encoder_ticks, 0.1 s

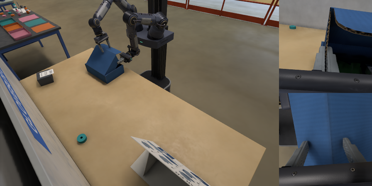R joints -31 61 -22 60 14 71 -79, 565 21 1009, -11 20 -97, 99 5 -10, 70. L joints -11 75 -15 115 12 -98 -2, 562 165 928, 100 8 -1, 8 -100 3, 2. Torso joints 587. Base. Camera 1187 1152 1675, -46 -54 -70, -72 69 -6
1695,2737,1796,2733,2210,2850,1149,70,1922,2906,1881,3355,2185,935,2022,2,587,0,0,2048

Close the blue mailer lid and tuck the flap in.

1695,2738,1796,2732,2210,2851,1149,69,1923,2903,1883,3357,2187,941,2022,17,586,0,0,2048
